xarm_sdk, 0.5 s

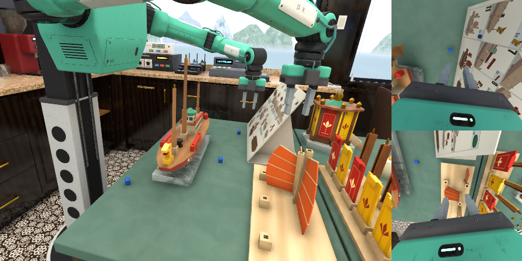R 715 -86 1036, -1 -2 -100, 96 27 -1, 41. L 582 264 948, 0 0 -100, 100 3 0, 33. Base. Camera 586 -742 1200, -22 91 -36, 97 25 4
right.set_servo_cartesian([714.7, -86.0, 1036.5, -179.3, 1.0, 105.9])
right.set_gripper_position(318)
left.set_servo_cartesian([582.4, 263.9, 947.7, -179.9, -0.3, 91.5])
left.set_gripper_position(252)
base.move(0.0, 0.0, 0.0)

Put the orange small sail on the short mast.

right.set_servo_cartesian([756.4, -87.9, 948.3, -180.0, 1.1, 90.1])
left.set_servo_cartesian([582.2, 263.8, 947.7, -179.9, -0.3, 91.5])
